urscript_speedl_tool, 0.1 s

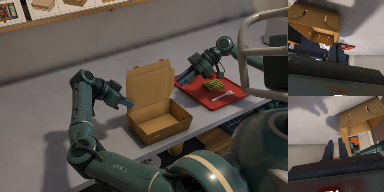R 139 674 1130, -78 58 -26, 30 -2 -95, 15. L -48 689 1007, 67 64 37, -50 2 87, 3. Base. Camera 789, 0 55 84, 100 0 0

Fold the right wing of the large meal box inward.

speedl(in_tool([0.032, -0.030, 0.018, 0.86, 0.21, 0.67]), a=5) # right
rq_move(220) # right
speedl(in_tool([0.000, 0.000, 0.000, 0.00, 0.00, 0.00]), a=5) # left
rq_move(254) # left
set_base([0.000, 0.000, 0.00])
